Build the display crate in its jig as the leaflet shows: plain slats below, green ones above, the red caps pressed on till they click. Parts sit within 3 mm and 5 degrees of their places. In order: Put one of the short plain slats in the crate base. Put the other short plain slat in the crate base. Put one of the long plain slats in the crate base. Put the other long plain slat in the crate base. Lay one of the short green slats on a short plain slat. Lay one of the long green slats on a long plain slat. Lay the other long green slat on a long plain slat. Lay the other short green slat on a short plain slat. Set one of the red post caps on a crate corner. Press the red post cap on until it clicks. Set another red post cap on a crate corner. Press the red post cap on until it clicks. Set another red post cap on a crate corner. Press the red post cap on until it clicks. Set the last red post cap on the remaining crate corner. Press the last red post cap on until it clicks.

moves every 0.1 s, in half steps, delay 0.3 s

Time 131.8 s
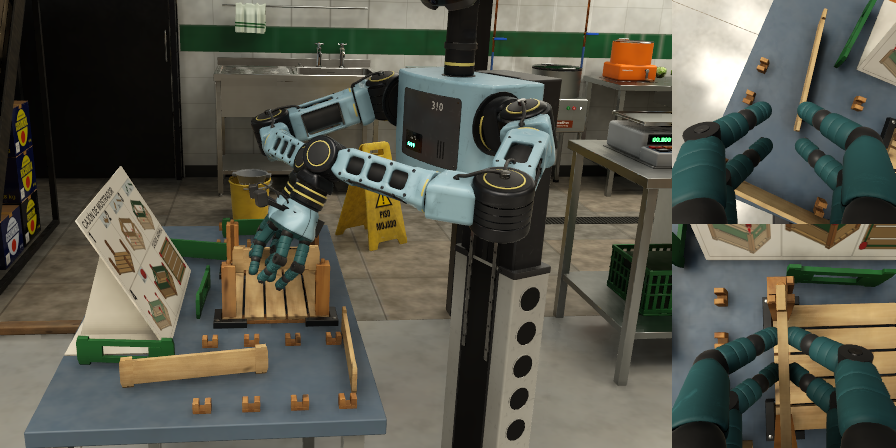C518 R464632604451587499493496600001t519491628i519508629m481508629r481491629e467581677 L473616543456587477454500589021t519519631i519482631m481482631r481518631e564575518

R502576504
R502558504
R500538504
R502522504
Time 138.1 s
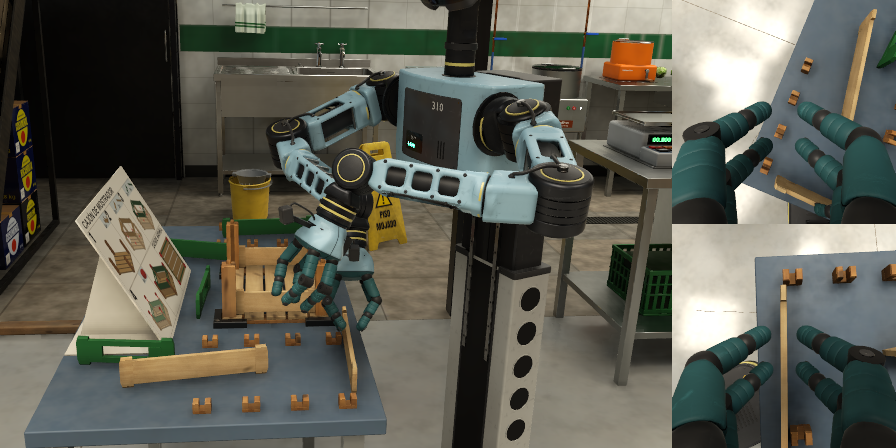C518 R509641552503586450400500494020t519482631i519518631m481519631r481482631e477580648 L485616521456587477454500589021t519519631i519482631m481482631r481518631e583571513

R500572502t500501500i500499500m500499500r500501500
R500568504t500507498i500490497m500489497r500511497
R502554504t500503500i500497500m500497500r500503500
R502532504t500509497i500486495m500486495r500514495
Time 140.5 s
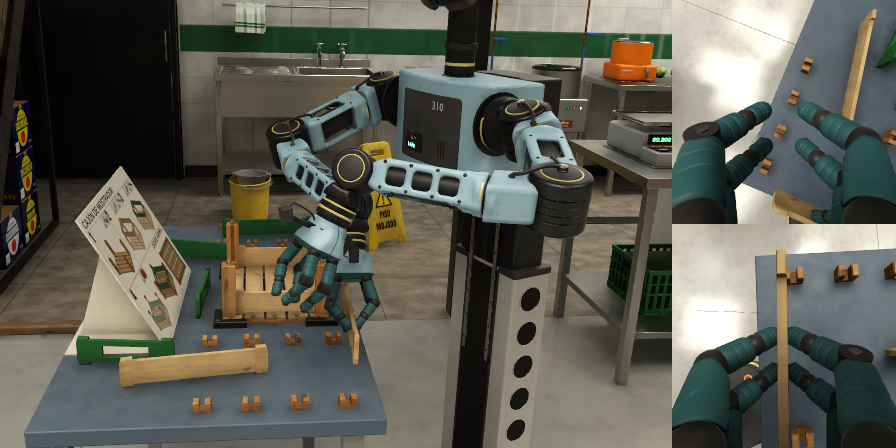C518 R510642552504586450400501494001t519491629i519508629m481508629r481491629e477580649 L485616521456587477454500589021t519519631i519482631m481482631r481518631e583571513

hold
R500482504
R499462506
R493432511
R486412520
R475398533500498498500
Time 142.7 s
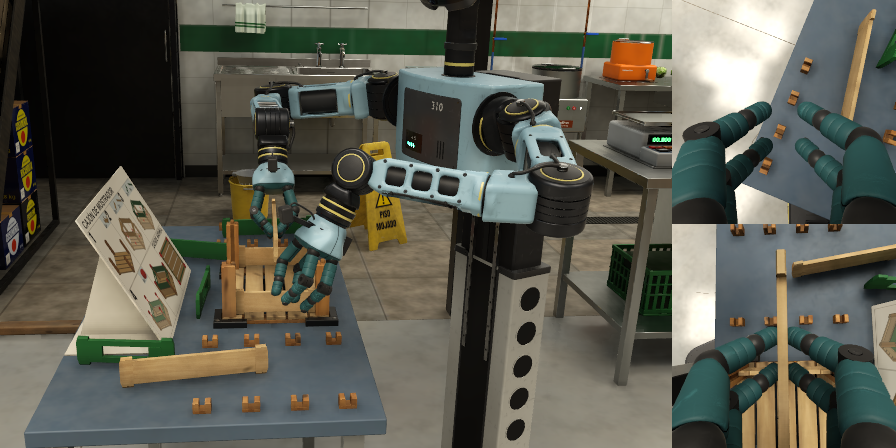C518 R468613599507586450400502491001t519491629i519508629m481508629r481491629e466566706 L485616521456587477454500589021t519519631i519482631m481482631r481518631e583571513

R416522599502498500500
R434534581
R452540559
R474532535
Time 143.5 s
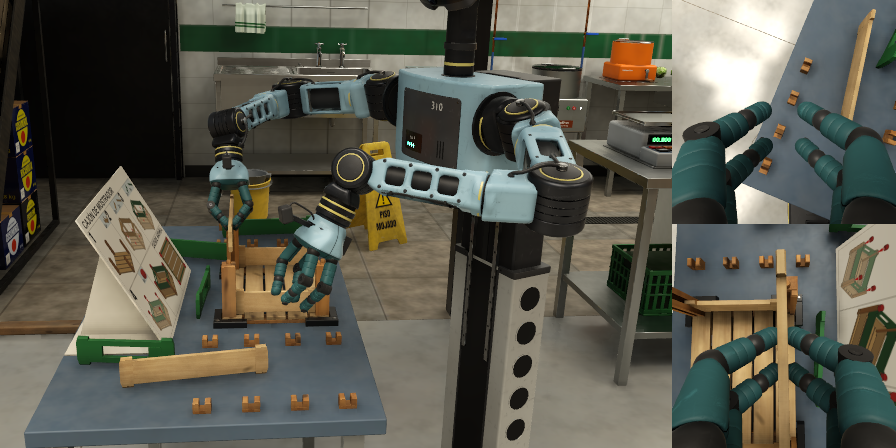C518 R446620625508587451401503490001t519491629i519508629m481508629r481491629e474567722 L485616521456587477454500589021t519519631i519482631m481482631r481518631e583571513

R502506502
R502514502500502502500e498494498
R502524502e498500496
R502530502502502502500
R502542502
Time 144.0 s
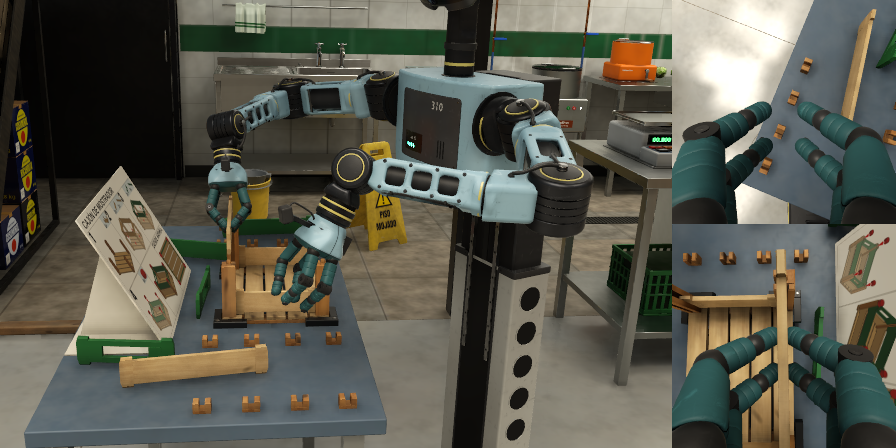C518 R445621626507587451401503490001t519491629i519508629m481508629r481491629e474567722 L485616521456587477454500589021t519519631i519482631m481482631r481518631e583571513

R502552500
R502568500
R502578502
R502586502
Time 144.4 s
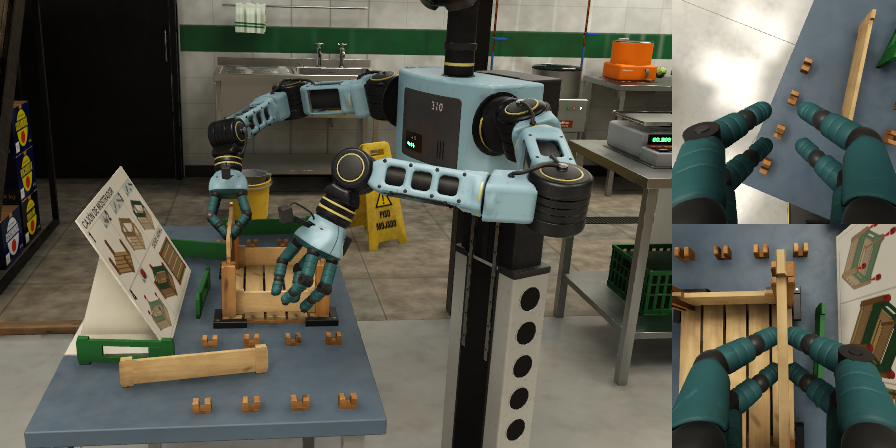C518 R445627626506587452400502491001t519491629i519508629m481508629r481491629e474568721 L485616521456587477454500589021t519519631i519482631m481482631r481518631e583571513

R502588502t500523486m500462468r500539467
R502584502
R502574502
R502556502
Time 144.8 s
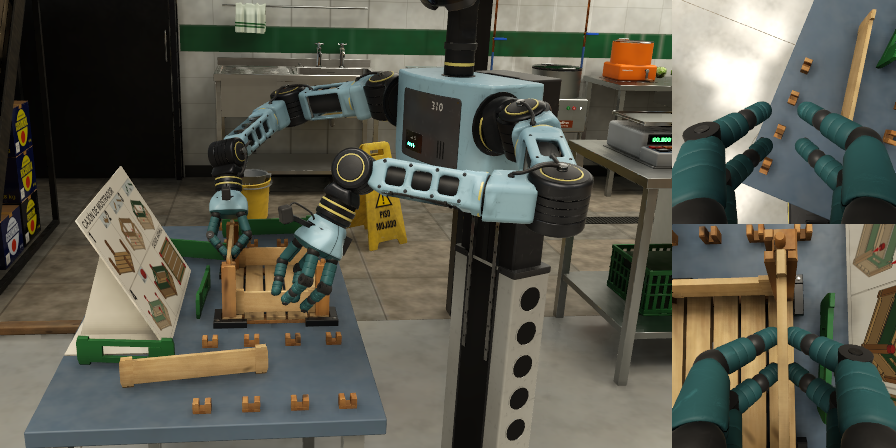C518 R445640626507587452400502491001t519491629i519508629m481508629r481491629e474572719 L485616521456587477454500589021t519519631i519482631m481482631r481518631e583571513

R502536502
R502520502
Rt500518491i500471480m500469479r500532478
Rt500506497i500489494m500488494r500512494
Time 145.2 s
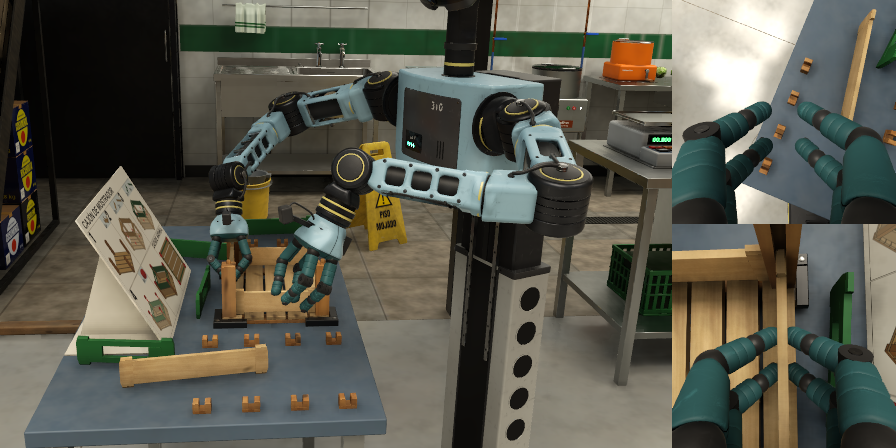C518 R445651626506587452400502491001t519491629i519508629m481508629r481491629e473576717 L485616521456587477454500589021t519519631i519482631m481482631r481518631e583571513

Rt500499500i500501500m500501500r500499500
R502502502500502500500t500497500i500503500m500503500r500497500
Rt500497500i500503500m500503500r500497500
Ri500502500
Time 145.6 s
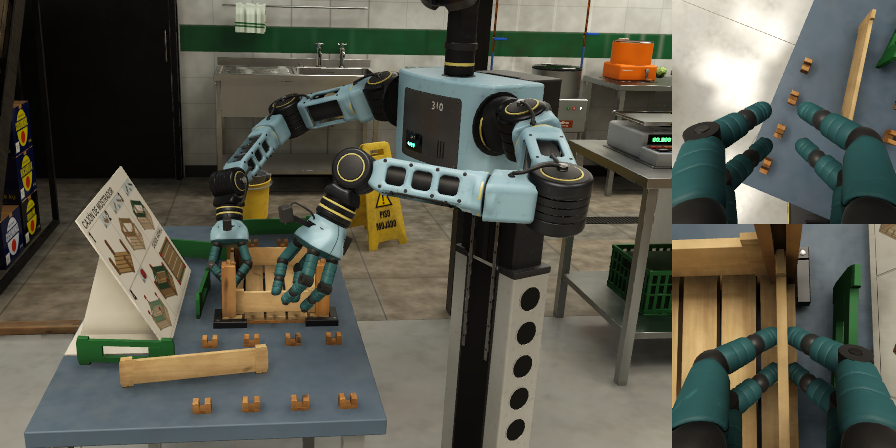C518 R445653626506587451400502491002t519490629i519508629m481509629r481491629e473577717 L485616521456587477454500589021t519519631i519482631m481482631r481518631e583571513

hold
Rt500499500i500503500m500503500r500497500
Rt500497501i500505501m500504501r500496501
Rt500496502i500505502m500505502r500495502
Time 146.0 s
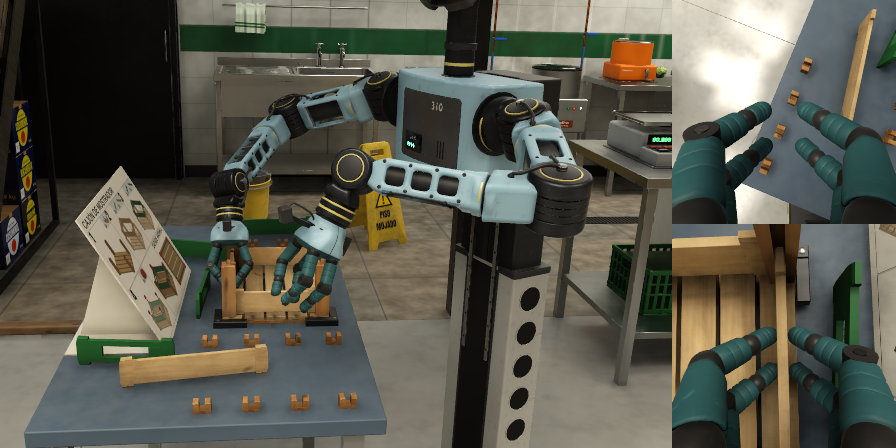C518 R445653626506587451400502492009t519487629i519512629m481512629r481488629e474577717 L485616521456587477454500589021t519519631i519482631m481482631r481518631e583571513

Ri500505502
Rm500503501r500497501
Rt500499500
Rt500499500
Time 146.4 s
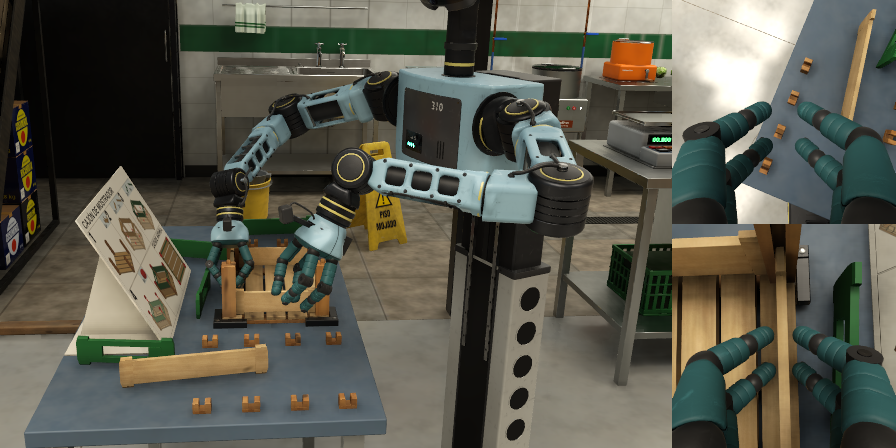C518 R445653626506587451400502492017t519483630i519516630m481517631r481483631e474577717 L485616521456587477454500589021t519519631i519482631m481482631r481518631e583571513

hold
R500486502 L496502504
R498466502 L487508507498502502500
R490438503500502500500 L465518516498506502500
R479414506500506502500 L440532526498508504500
R461396512498508502500 L419544537498512504500
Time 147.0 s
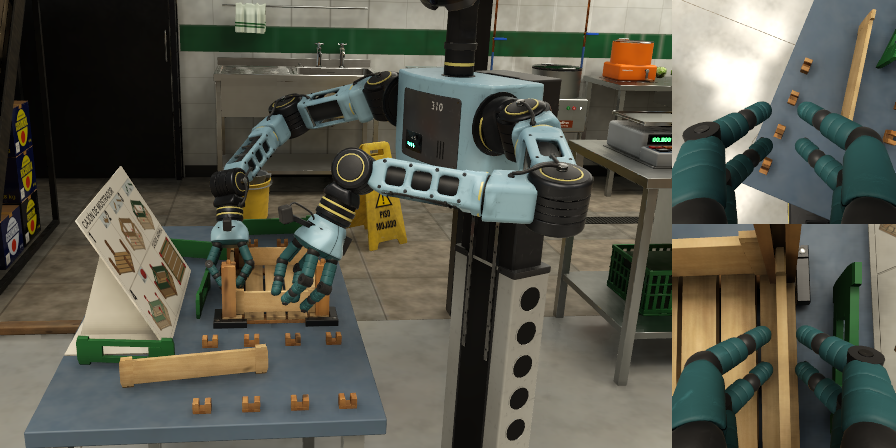C518 R445652626506587451400502492020t519482631i519518631m481518631r481482631e474576717 L484616521456587477454500589021t519519631i519482631m481482631r481518631e582571513

R446390518498512502500e499458514 L402550542499514506500
R434388521498512500500 L394554547497516506500
R428390522498514500500 L391556550497516508500
R432400521500514502500 L391556550497516508500
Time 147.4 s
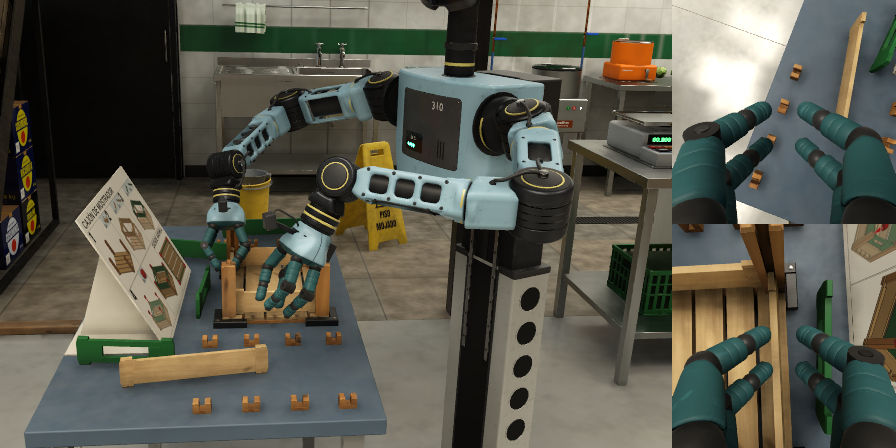C518 R441638627503587451400501495020t519482631i519518631m481518631r481482631e474571720 L474621525454586479458500591021t519519631i519482631m481482631r481518631e571576516

R445416516500512502500 L393556550497516508500
R465440512 L394554547497514508500
R483466506 L398554545497514508500
R494484503 L412546539497512506500
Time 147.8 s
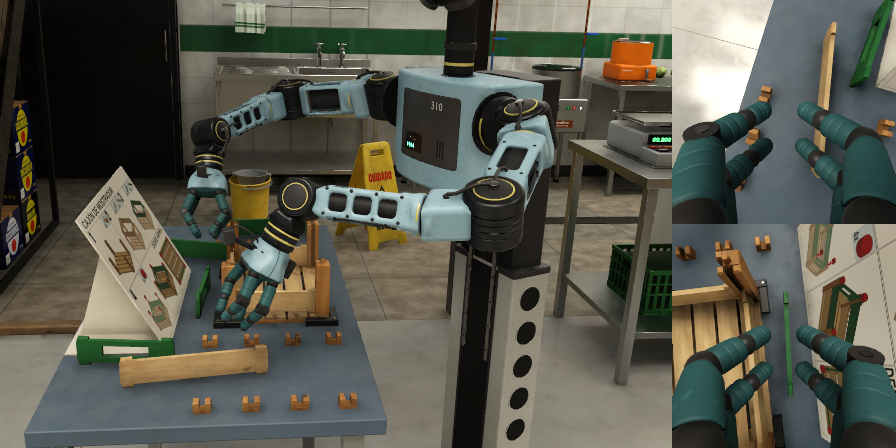C518 R429622630499587450400500503020t519482631i519518631m481518631r481482631e473566720 L456631532450585482466500594021t519519631i519482631m481482631r481518631e556581523

L435534531499510506500
L460520520
L481510510498504504500
hold
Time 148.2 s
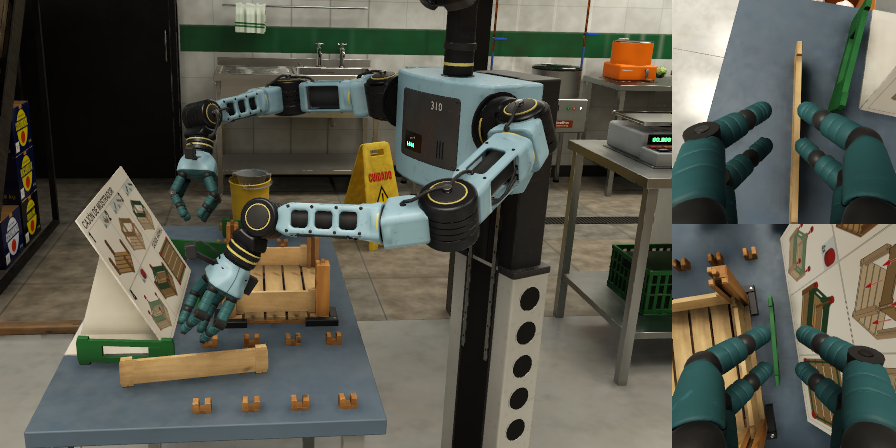C518 R425616631498587450400500505020t519482631i519518631m481518631r481482631e473565720 L439640539446583485473500596021t519519631i519482631m481482631r481518631e543584534

L500500500
hold
hold
hold
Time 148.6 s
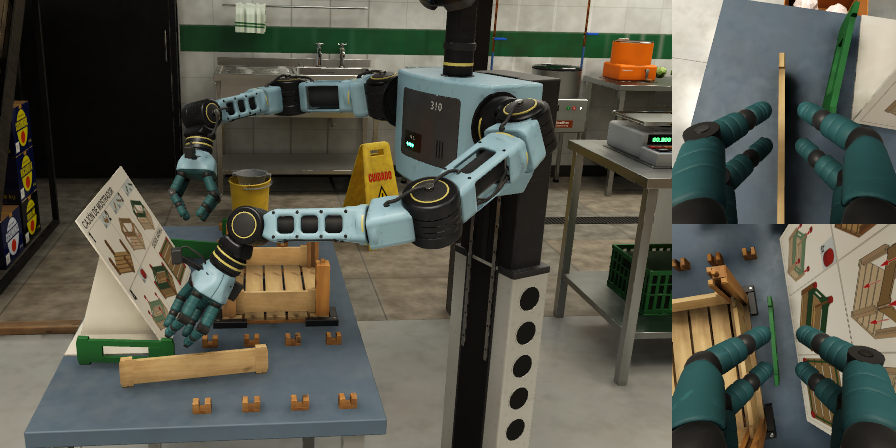C518 R425616631497587450400500505020t519482631i519518631m481518631r481482631e473565720 L435642541445582485475500597021t519519631i519482631m481482631r481518631e541584537

hold
L504498498
R504498498
L504498498
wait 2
L504516498
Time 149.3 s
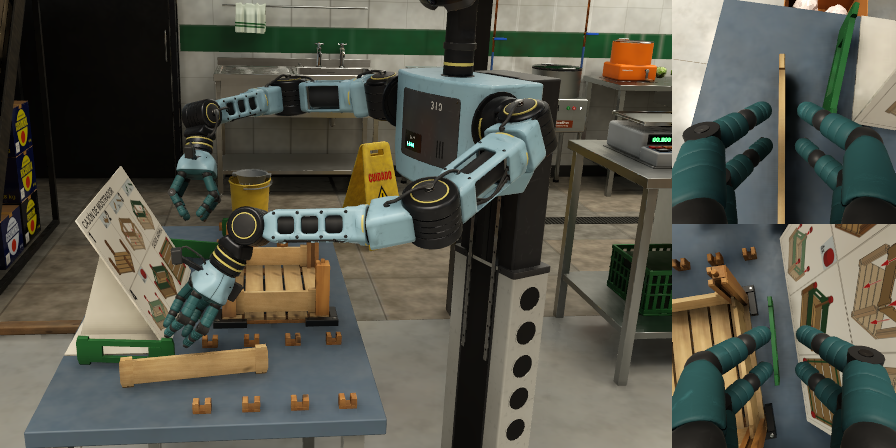C518 R425616631497587450400500505020t519482631i519518631m481518631r481482631e473565720 L435642541444582485475500597021t519519631i519482631m481482631r481518631e541584537

L504536496502500500500
L504560496
L504574498t500496500i500503500m500503500r500497500
L504568498t500493498i500510497m500510497r500490497
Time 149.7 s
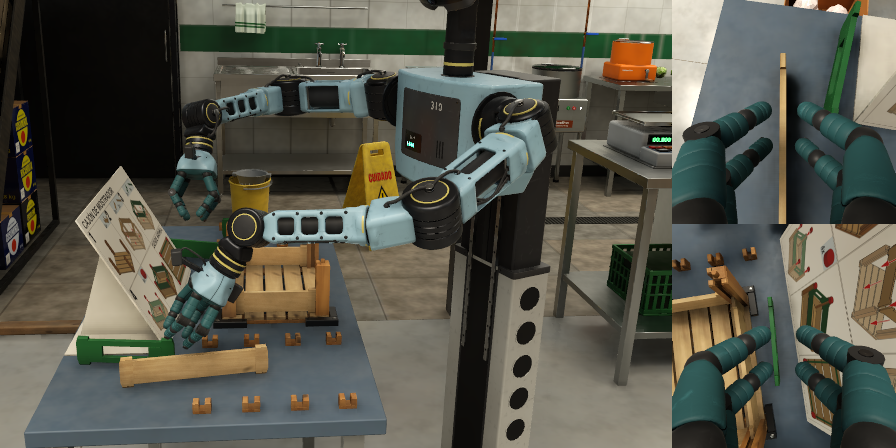C518 R426616631497587450400500505020t519482631i519518631m481518631r481482631e473565720 L435644540444582486475500597021t519519631i519482631m481482631r481518631e541585537

L504554500t500497500i500503500m500503500r500497500
L504532500t500492497i500512496m500512496r500489496
Lt500501500i500497501m500497501r500502501
L504506500t500502500m500497501
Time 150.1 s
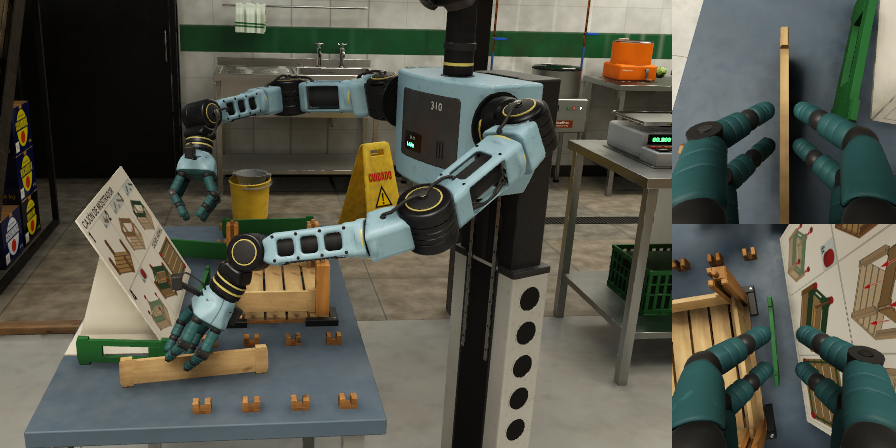C518 R425616631497587450400500505020t519482631i519518631m481518631r481482631e473565720 L435655540445582486475500597010t519514630i519488630m481487630r481513630e540589541

Lt500498500i500504499m500504499r500497499
Lt500485493i500524488m500524488r500477488
Lt500473485i500538473m500538473r500463474
Lt500499500i500502499m500503499r500497499
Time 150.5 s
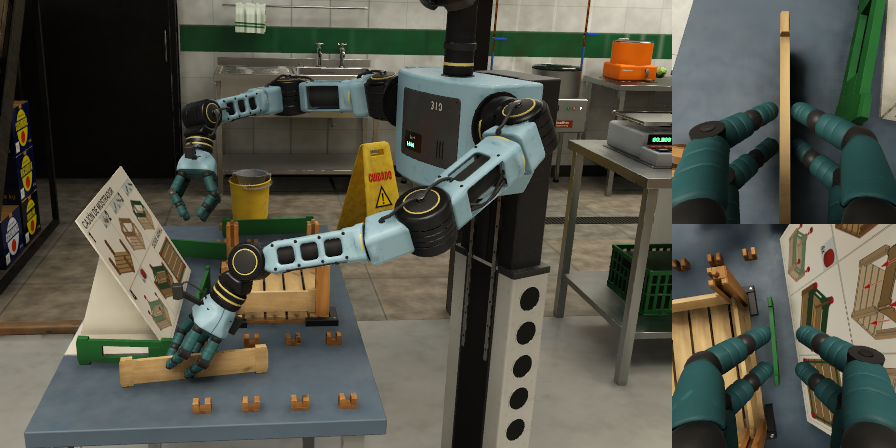C518 R426616631497587450400500505020t519482631i519518631m481518631r481482631e473565720 L435657540445582486475500597011t519514630i519487630m481487630r481513630e539590542

Lt500488495i500519490m500519490r500480490
Lt500478487i500532477m500533476r500466476
L504496500t500473483i500538470m500538469r500461470
L504490500t500474483r500462470
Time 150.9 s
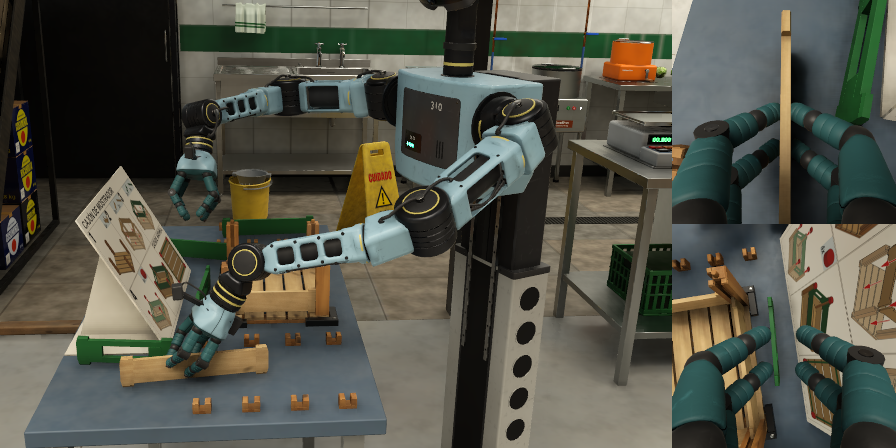C518 R426616631497587450400500505020t519482631i519518631m481518631r481482631e473565720 L435657540445582486475500597003t519511629i519491629m481491629r481510629e539590542

L504480500t500475484
L504464500
L504448498
L502436500
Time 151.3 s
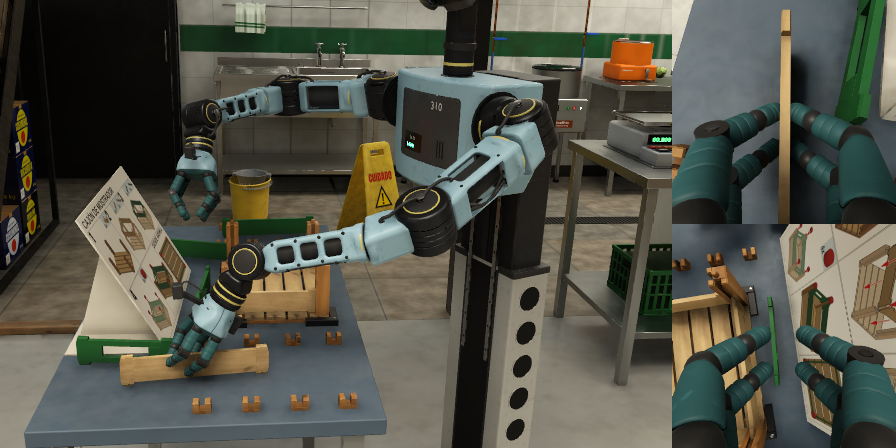C518 R425616631497587450400500505020t519482631i519518631m481518631r481482631e473565720 L435656540444582486475500597001t519509629i519492629m481492629r481509629e540589542

L502432500
L504444500
L502458500
hold
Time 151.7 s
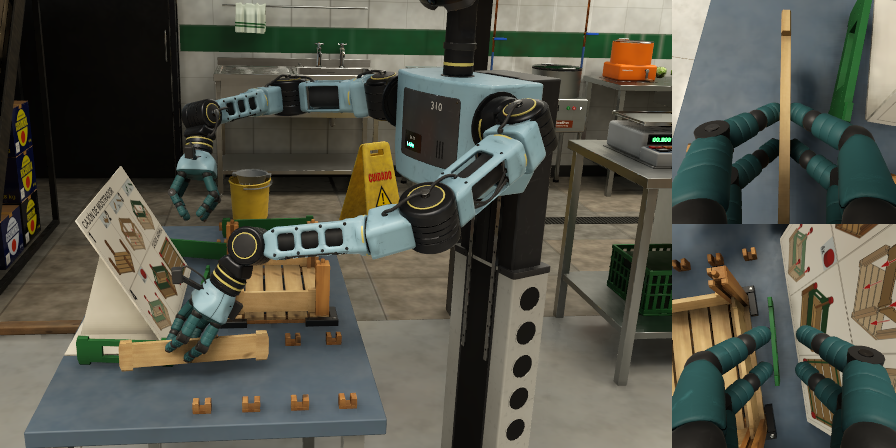C518 R426616631498587450400500505020t519482631i519518631m481518631r481482631e473565720 L435647540444582486475500597001t519509629i519492629m481492629r481509629e541586538

hold
hold
hold
L509490509500504500500
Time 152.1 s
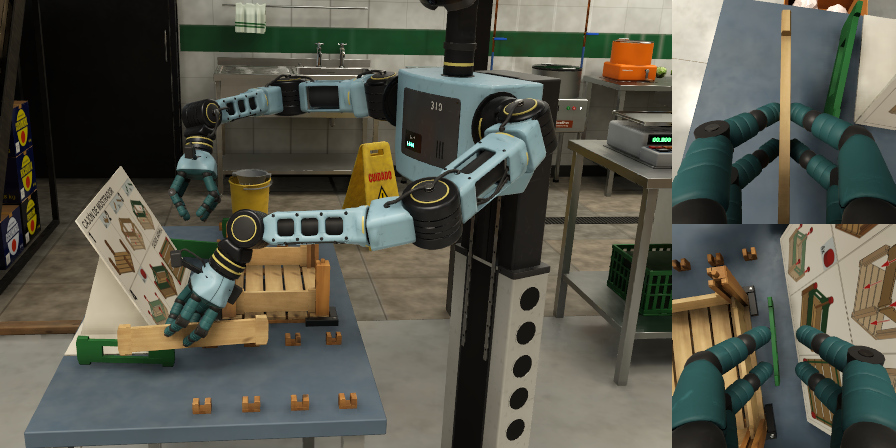C518 R426616631497587450400500505020t519482631i519518631m481518631r481482631e473565720 L435642540444582486475500597001t519509629i519492629m481492629r481509629e541584537

L516480520500510500500
L526464539500522500500
L536450557500532500500
L544436574502540498500
L549428581502544498500
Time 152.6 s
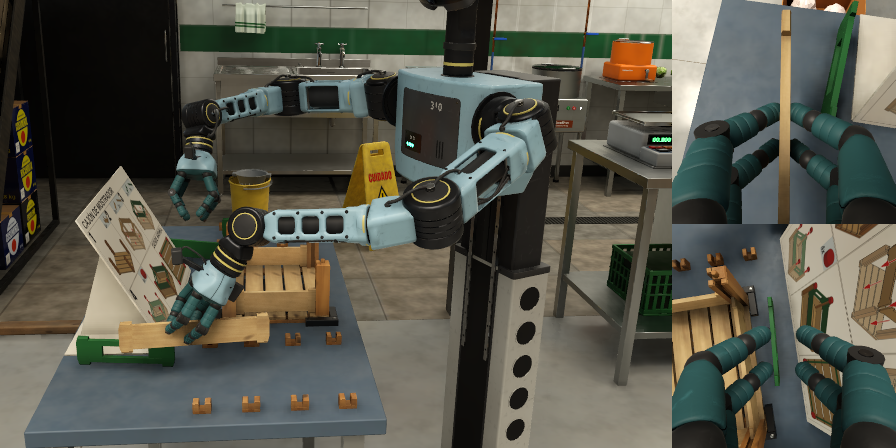C518 R425616631498587450400500505020t519482631i519518631m481518631r481482631e473565720 L436640542444582488478500598001t519509629i519492629m481492629r481509629e543584535

L551426585502548498500
L553426587502550500500
L554426589502550500500
L554430591502550500500
